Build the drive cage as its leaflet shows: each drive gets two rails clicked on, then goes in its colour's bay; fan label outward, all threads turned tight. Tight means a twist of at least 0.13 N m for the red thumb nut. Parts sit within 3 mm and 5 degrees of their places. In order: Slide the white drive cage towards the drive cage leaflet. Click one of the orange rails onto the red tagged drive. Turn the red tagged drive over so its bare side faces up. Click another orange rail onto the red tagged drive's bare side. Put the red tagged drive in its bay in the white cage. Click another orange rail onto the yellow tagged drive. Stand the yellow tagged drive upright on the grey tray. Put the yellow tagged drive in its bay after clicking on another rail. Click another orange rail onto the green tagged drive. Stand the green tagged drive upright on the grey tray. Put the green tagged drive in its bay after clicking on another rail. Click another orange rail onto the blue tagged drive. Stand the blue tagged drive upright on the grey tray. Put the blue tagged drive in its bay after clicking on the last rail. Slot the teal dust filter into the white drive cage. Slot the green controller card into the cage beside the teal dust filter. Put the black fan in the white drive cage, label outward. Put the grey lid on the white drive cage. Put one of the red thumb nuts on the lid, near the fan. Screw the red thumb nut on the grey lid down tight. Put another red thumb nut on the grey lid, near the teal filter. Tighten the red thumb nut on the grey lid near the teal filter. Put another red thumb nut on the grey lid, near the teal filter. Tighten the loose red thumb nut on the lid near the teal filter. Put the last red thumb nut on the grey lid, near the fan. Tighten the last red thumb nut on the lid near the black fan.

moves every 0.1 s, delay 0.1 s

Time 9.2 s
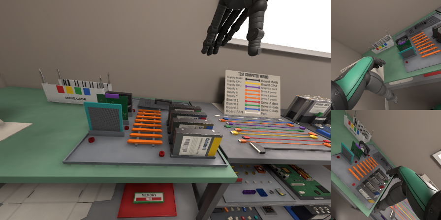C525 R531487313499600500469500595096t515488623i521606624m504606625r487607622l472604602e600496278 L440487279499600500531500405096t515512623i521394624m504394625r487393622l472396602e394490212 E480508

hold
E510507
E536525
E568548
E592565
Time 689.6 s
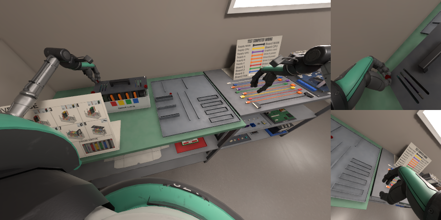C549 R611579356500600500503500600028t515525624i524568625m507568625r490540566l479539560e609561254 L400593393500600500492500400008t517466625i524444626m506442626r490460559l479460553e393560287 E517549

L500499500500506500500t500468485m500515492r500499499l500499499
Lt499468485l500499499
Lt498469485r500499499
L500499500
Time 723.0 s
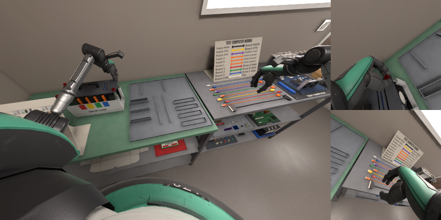C548 R611579356500600500503500600028t515525624i524568625m507568625r490540566l479539560e609561254 L426593400500600501521501402010t515466625i523444625m506441625r490457556l478458551e408569297 E517549

hold
L500502500
L500503500
hold
L501503501
L503501501
hold
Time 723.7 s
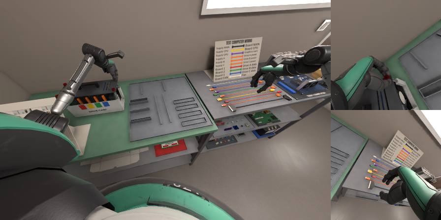C548 R611579356500600500503500600028t515525624i524568625m507568625r490540566l479539560e609561254 L426593400500600501522501402010t515466625i523444625m507440626r490457556l478458551e408569297 E517549

hold
L503500500t502486496m499507497
L502500499
L502502499
hold
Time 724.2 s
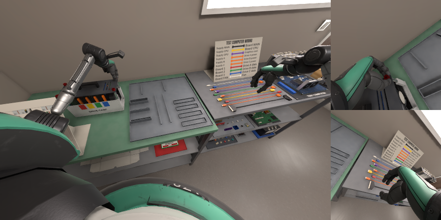C549 R611579356500600500503500600028t515525624i524568625m507568625r490540566l479539560e609561254 L427592400500600501522501402009t515466625i523444625m506440626r490457556l478458551e408569297 E517549

L501502500
L502503500
L503501499
L502501499
L501502499
L501502499t503488496i500504499m500509496
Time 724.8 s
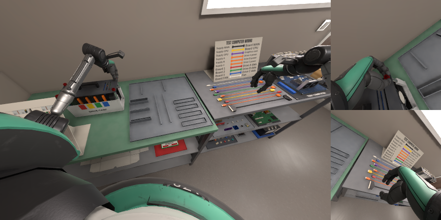C549 R611579356500600500503500600028t515525624i524568625m507568625r490540566l479539560e609561254 L427593400500600501522501402009t515465625i523443625m506439626r490457556l478458551e408569297 E517549

hold
L501503500
hold
L502502498
L502501498
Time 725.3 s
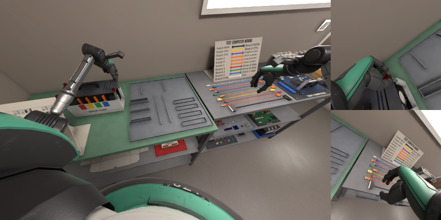C549 R611579356500600500503500600028t515525624i524568625m507568625r490540566l479539560e609561254 L426593400500600501522501402009t516465624i524443625m506440626r490457556l478458551e408569297 E517549

L501502499
hold
L501503499
hold
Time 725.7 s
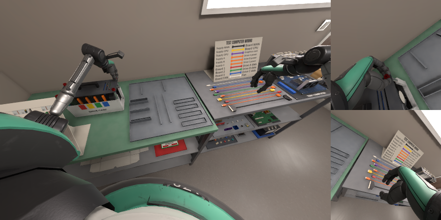C549 R611579356500600500503500600028t515525624i524568625m507568625r490540566l479539560e609561254 L426593399500600501522501402009t516464624i524442625m506439626r490457556l478458551e408569296 E517549

hold
L501501498
hold
L500502499t500489497i498506498m500508497
L500503500
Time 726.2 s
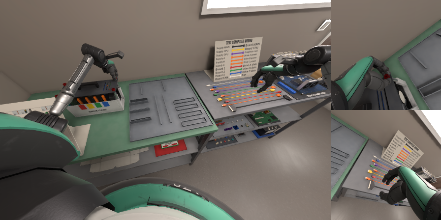C549 R611579356500600500503500600028t515525624i524568625m507568626r490540566l479539560e609561254 L426593399500600501522501402009t516464624i524442625m506439626r490457556l478458551e408569296 E517549

Lm500509497
L500503499
L500502498
L499501499
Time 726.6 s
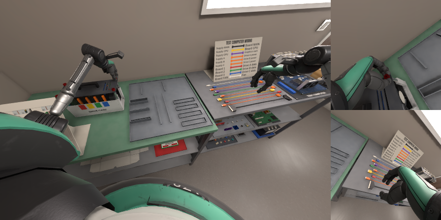C549 R611579356500600500503500600028t515525624i524568625m507568625r490540566l479539560e609561254 L426593399500600501522501402009t516464625i524442625m506439626r490457556l478458551e408569296 E517549

L499502500
hold
L499503499
hold
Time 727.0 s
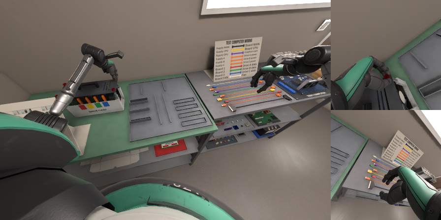C549 R611579356500600500503500600028t515525624i524568625m507568625r490540566l479539560e609561254 L426593399500600501521501402009t516465625i524442625m506440626r490457556l478458551e408569296 E517549

L499503500
L498502499
hold
L499502499
hold
L499503500
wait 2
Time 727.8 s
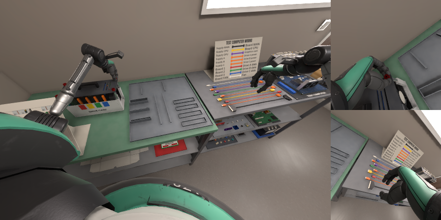C549 R611579356500600500503500600028t515525624i524568625m507568625r490540566l479539560e609561254 L426593400500600501521501402009t516465625i524443625m506440626r490457556l478458551e408569296 E517549

L497502499
L498501500
L499502501
hold
L499503500
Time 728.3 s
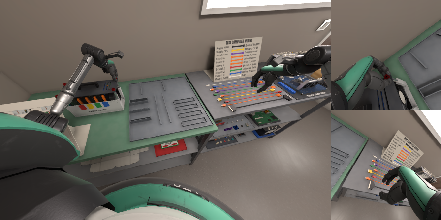C549 R611579356500600500503500600028t515525624i524568625m507568625r490540566l479539560e609561254 L426593400500600501521501402009t516466625i524443625m506440626r490457556l478458551e408569297 E517549

L499504500
L498503500
L497502501
L496502501
L496501501
L497500502
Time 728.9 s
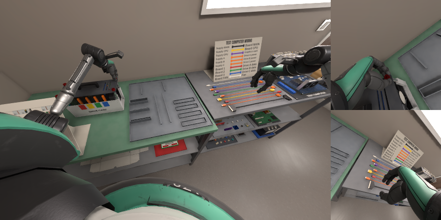C549 R611579356500600500503500600028t515525624i524568625m507568625r490540566l479539560e609561254 L426593400500600501521501402009t516466625i524443625m506441626r490457556l478458551e408569297 E517549

L498501501
L499502501i499503499m500506497
hold
L499502500
hold
L498502502
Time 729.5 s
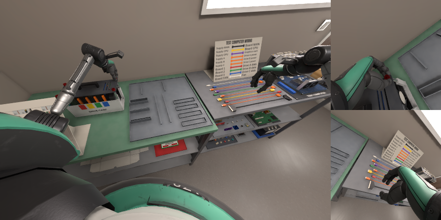C549 R611579356500600500503500600028t515525624i524568625m507568625r490540566l479539560e609561254 L426593400500600501521501402010t516466625i524443625m506441626r490457556l478458551e408569297 E517549

L498501502
L499501501
L500502500
L500503500
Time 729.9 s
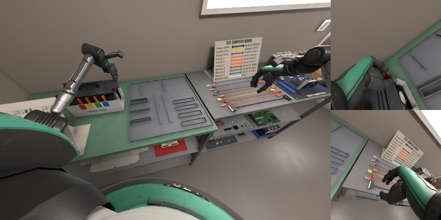C548 R611579356500600500503500600028t515525624i524568625m507568625r490540566l479539560e609561254 L426593400500600501521501402010t516467625i523444625m507441625r490457556l478458551e408569297 E517549

hold
L499503501
L499502503
L500501503t500486495
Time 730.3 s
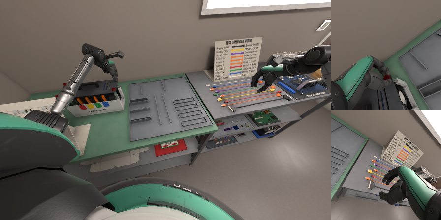C548 R611579356500600500503500600028t515525624i524568625m507568625r490540566l479539560e609561254 L426593400500600501521501402010t516466625i523444625m507441625r490457556l478458551e408569297 E517549

L500502501
L500502500
L500503500
hold
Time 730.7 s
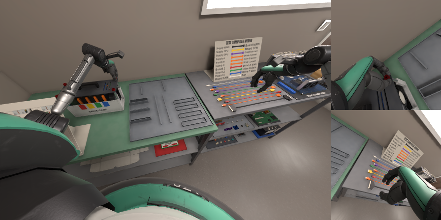C549 R611579356500600500503500600028t515525624i524568625m507568625r490540566l479539560e609561254 L426593400500600501521501402009t515466625i523444625m507441625r490457556l478458551e408569297 E517549

hold
L500503502
L500502502
L501501501
L501502500
